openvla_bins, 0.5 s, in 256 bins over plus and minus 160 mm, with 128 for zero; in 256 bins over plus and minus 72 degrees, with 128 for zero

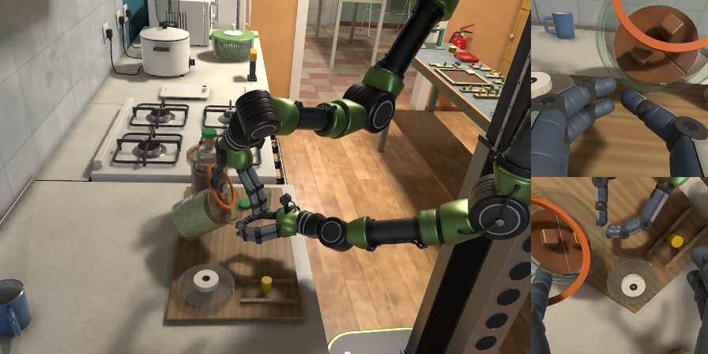R -67 43 1007, 0 84 54, 74 36 -56, 126, tips 0 -75 145, 12 74 146, -12 73 146. L -57 123 1099, -99 11 1, -5 -52 85, 4, tips 0 9 144, 12 -12 146, -12 -12 146. Base. Camera 774, 6 -85 -53

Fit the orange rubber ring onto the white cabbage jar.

128 128 128 128 128 128 254 128 128 128 128 128 128 128 128 128 136 129 130 128 128 128 30 128 129 129 128 128 128 128 128 128 128 128 128
